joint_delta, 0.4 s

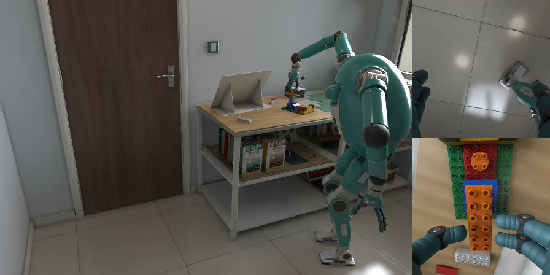R joints 70 120 -75 119 102 -63 -37, 320 -500 909, 0 -2 -100, 60 80 -2, 31, tips 0 -25 129, 12 24 131, -12 23 131. L joints 25 71 -111 107 -21 -38 -107, -7 395 521, 0 -1 -100, 67 -75 1, 126, tips 0 75 145, 12 -74 147, -12 -74 147. Torso joints 448. Base. Camera 538 1809 1480, 16 -91 -38, -99 -17 0

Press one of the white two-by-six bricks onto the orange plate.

R551466481405523446268500t500500500i500500500m500500500 L500499500499501500500500 B500500500
